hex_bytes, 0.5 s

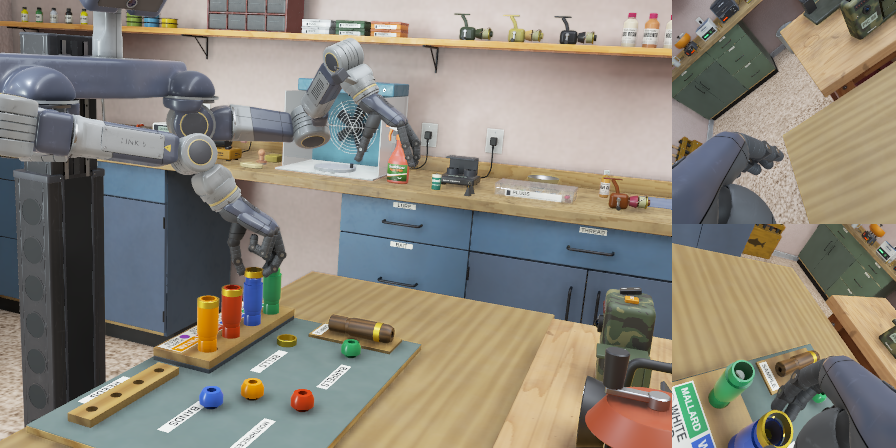R -127 372 1272, -1 100 3, 98 0 20, 29, tips 15 24 124, 24 67 125, 7 67 125, -10 42 56, -22 42 51. L 117 196 1552, -1 100 0, -95 -1 32, 96, tips 15 12 123, 21 -106 124, 4 -106 125, -13 -107 122, -28 -104 102. Base. Camera 511, 1 22 98, 100 -6 0

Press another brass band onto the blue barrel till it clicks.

8017FB835800800800DBD800800800800800800800800800800800800800800800800800800800800800000800800800800800800800800800800800800800800800800800800
